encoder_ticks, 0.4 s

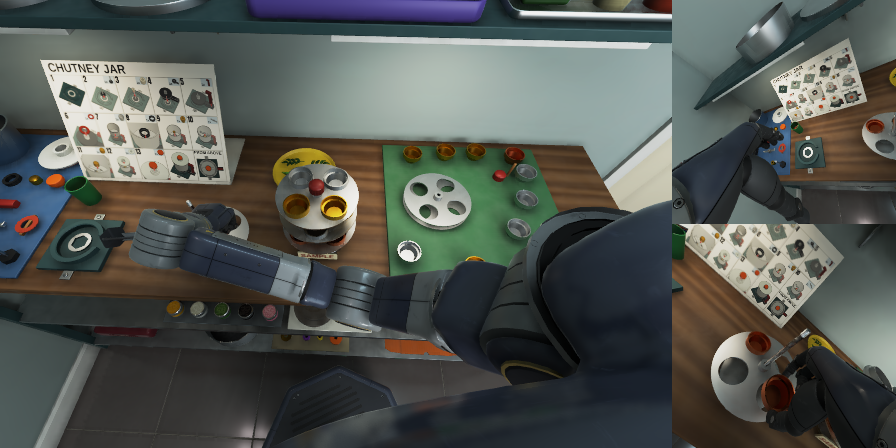R joints -33 39 -24 74 -21 -99 68, 489 89 97, 0 0 -100, 94 -34 0, 33, tips 15 13 125, 15 78 125, 7 45 63, -10 43 55, -22 42 51. L joints 69 88 -48 95 76 -97 19, 485 368 393, 0 0 -100, -100 0 0, 96, tips 15 12 123, 21 -106 124, 4 -106 125, -13 -107 122, -28 -104 102. Torso joints 648. Base. Head -22 57. Camera 98 -24 656, 50 -21 -84, -38 -92 0
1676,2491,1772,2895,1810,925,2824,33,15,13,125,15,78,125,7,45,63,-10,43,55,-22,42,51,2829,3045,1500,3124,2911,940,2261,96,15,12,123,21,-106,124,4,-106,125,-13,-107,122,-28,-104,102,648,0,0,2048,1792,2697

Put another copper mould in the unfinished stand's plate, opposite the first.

1676,2472,1770,2869,1805,964,2843,18,16,24,123,16,67,124,7,45,63,-10,43,56,-21,42,51,2829,3045,1500,3124,2911,940,2261,96,15,12,123,21,-106,124,4,-106,125,-13,-107,122,-28,-104,102,648,0,0,2048,1793,2697
